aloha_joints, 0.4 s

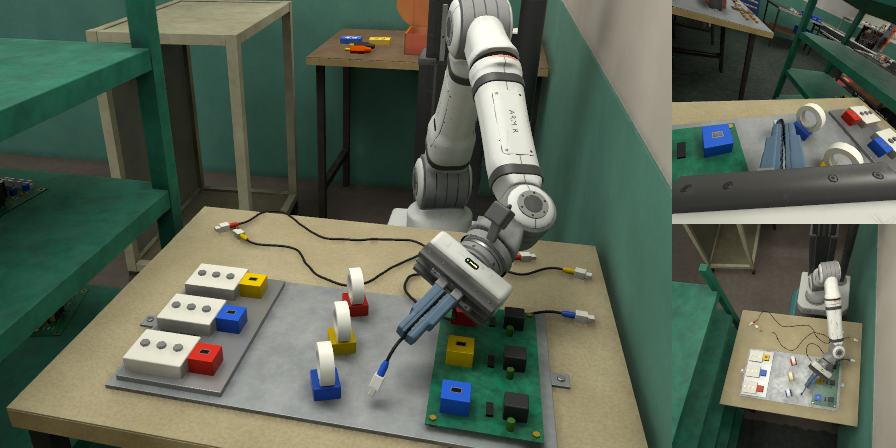R joints -15 23 102 -97 46 -84, 732 15 77, 78 -53 -33, -39 -82 41, 3. Torso joints 194. Base. Camera 1337 72 519, -87 -21 -45, -23 97 0
[-0.263, 0.409, 1.788, -1.700, 0.808, -1.472, 0.02, 0.194, 0.000, 0.000, 0.000]

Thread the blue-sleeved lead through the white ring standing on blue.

[-0.298, 0.472, 1.746, -1.715, 0.983, -1.186, 0.00, 0.194, 0.000, 0.000, 0.000]
